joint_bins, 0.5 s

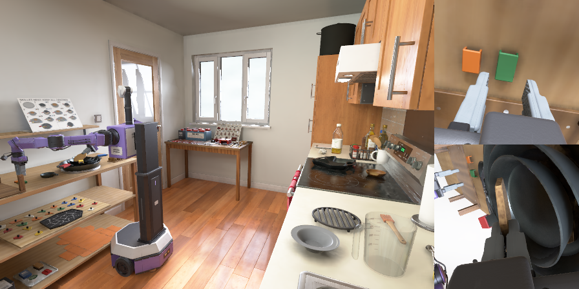R joints 102 31 65 107 -33 -17 42, 467 98 122, 8 86 -51, -5 -50 -86, 7. L joints 98 70 76 69 -53 -102 -65, 526 549 74, 0 0 -100, -100 9 0, 42. Torso joints 706. Base. Camera -1265 1535 574, 34 -92 -19, -94 -34 0

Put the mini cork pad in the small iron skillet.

123 125 128 124 127 131 124 0 128 128 128 128 128 128 128 114 128 128 128 128
